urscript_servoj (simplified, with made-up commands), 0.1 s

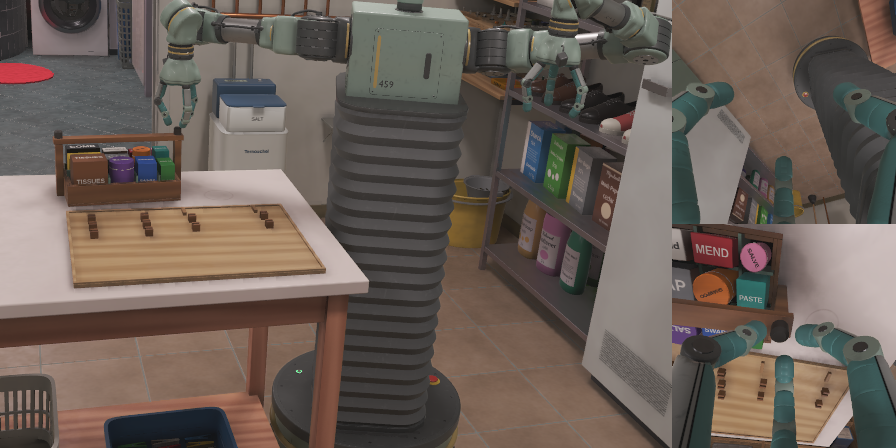R joints 99 123 -86 131 -132 128 53, 144 -531 1057, 0 0 -100, 1 100 0, 28, tips 0 -26 150, 18 10 147, -17 10 147. L joints 113 59 -79 119 -118 141 -58, 367 285 1215, 0 0 -100, 34 -94 0, 92, tips 0 53 146, 47 -27 147, -46 -27 147. Torso joints 435. Base. Camera 2228 -214 1648, -93 3 -37, 0 100 8
right: servoj([1.7326, 2.1426, -1.5002, 2.2867, -2.2994, 2.2345, 0.9326])
right: rq_move(205)
right: set_thumb([0.000, -0.026, 0.150])
right: set_index([0.018, 0.010, 0.147])
right: set_middle([-0.017, 0.010, 0.147])
left: servoj([1.9655, 1.0216, -1.3862, 2.0839, -2.0641, 2.4532, -1.0126])
left: rq_move(91)
left: set_thumb([0.000, 0.053, 0.146])
left: set_index([0.047, -0.027, 0.147])
left: set_middle([-0.046, -0.027, 0.147])
set_torso([0.435])
set_base([0.000, 0.000, 0.0000])

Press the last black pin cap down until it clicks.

right: servoj([1.7389, 2.1488, -1.5412, 2.2678, -2.3060, 2.1967, 0.9293])
right: rq_move(211)
right: set_thumb([0.000, -0.020, 0.147])
left: servoj([1.9641, 1.0213, -1.3866, 2.0834, -2.0649, 2.4518, -1.0122])
left: set_middle([-0.047, -0.027, 0.147])
